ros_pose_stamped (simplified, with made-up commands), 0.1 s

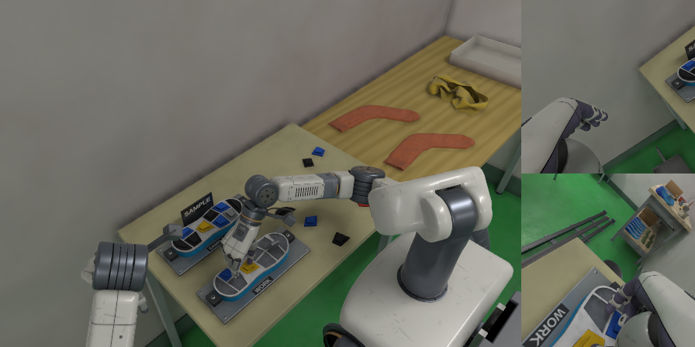R 463 62 64, -1 5 -100, -17 98 5, 25, tips 15 19 125, 15 74 126, 6 44 75, -10 40 66, -22 39 59. L 452 350 311, 0 0 -100, -100 0 0, 96, tips 15 12 123, 21 -106 124, 4 -106 125, -13 -107 122, -28 -104 102. Camera -57 443 1010, 55 -48 -68, -69 -73 -4
right_pose: {position: {x: 0.4630, y: 0.0615, z: 0.0644}, orientation: {x: 0.085, y: -0.996, z: -0.024, w: 0.002}}
right_gripper: {position: 0.0248}
right_thumb: {thumb_x: 0.0148, thumb_y: 0.0194, thumb_z: 0.1250}
right_index: {index_x: 0.0154, index_y: 0.0744, index_z: 0.1256}
right_middle: {middle_x: 0.0063, middle_y: 0.0440, middle_z: 0.0745}
right_ring: {ring_x: -0.0097, ring_y: 0.0404, ring_z: 0.0662}
right_little: {little_x: -0.0216, little_y: 0.0390, little_z: 0.0594}
left_pose: {position: {x: 0.4517, y: 0.3504, z: 0.3114}, orientation: {x: 0.708, y: -0.706, z: 0.000, w: 0.000}}
left_gripper: {position: 0.0960}
left_thumb: {thumb_x: 0.0151, thumb_y: 0.0120, thumb_z: 0.1231}
left_index: {index_x: 0.0211, index_y: -0.1057, index_z: 0.1242}
left_middle: {middle_x: 0.0040, middle_y: -0.1062, middle_z: 0.1253}
left_ring: {ring_x: -0.0125, ring_y: -0.1069, ring_z: 0.1216}
left_little: {little_x: -0.0281, little_y: -0.1044, little_z: 0.1022}

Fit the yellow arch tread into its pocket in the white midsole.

right_pose: {position: {x: 0.4533, y: 0.0326, z: 0.0779}, orientation: {x: 0.089, y: -0.996, z: -0.028, w: 0.002}}
right_gripper: {position: 0.0299}
right_thumb: {thumb_x: 0.0153, thumb_y: 0.0157, thumb_z: 0.1247}
right_index: {index_x: 0.0154, index_y: 0.0753, index_z: 0.1255}
right_middle: {middle_x: 0.0063, middle_y: 0.0435, middle_z: 0.0741}
right_ring: {ring_x: -0.0098, ring_y: 0.0404, ring_z: 0.0660}
right_little: {little_x: -0.0211, little_y: 0.0398, little_z: 0.0588}
left_pose: {position: {x: 0.4516, y: 0.3495, z: 0.3122}, orientation: {x: 0.708, y: -0.707, z: 0.000, w: 0.000}}
